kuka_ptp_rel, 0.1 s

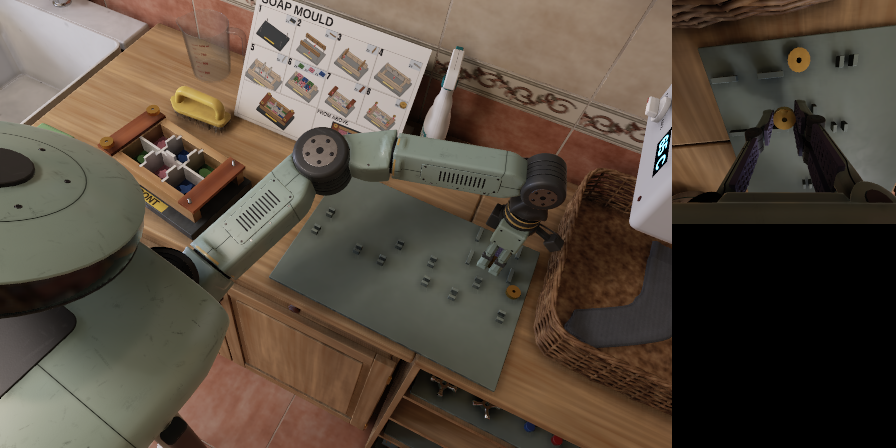R joints 5 109 92 66 72 96 18, 709 -393 62, 1 0 -100, -100 -2 -1, 25. Torso joints 603. Base. Camera 71 -371 911, 50 27 -82, 56 -82 7

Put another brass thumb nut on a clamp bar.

PTP_REL {A1 -4.10, A2 1.58, A3 -1.02, A4 5.13, A5 -1.84, A6 -0.67, A7 -9.10}
GRIP(0.0)
